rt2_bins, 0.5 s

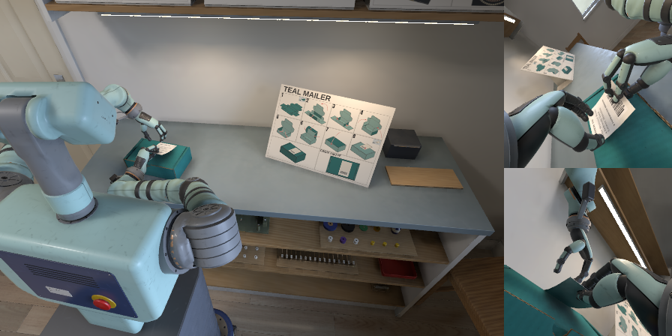R 499 151 106, 88 -11 -47, 44 -21 87, 0, tips 14 34 104, 19 41 105, 4 45 104. L 558 172 119, -1 0 -100, -13 99 0, 34, tips 13 -16 104, 18 -63 105, 4 -63 105. Base. Camera -216 -374 820, 69 15 -71, 19 -98 -1

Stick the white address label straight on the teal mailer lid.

0 125 128 115 128 128 128 253 128 128 128 128 128 128 128 128 128 126 110 95 128 128 128 148 128 128 128 128 128 128 128 128 128 128 128 128
